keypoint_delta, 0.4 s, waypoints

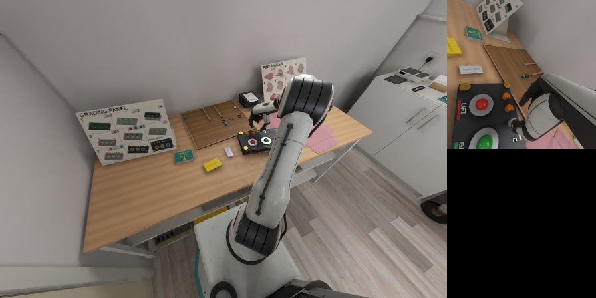R 213 650 698, 0 100 -1, -84 0 54, 24, tips 21 35 177, 22 98 179, 9 62 106, -14 57 94, -31 55 85. Base. Camera 732, 0 78 63, 100 0 0

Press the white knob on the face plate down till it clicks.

R490512506497501503504501498t500500500i500500500m500500500r500500500l501500499 B500500500
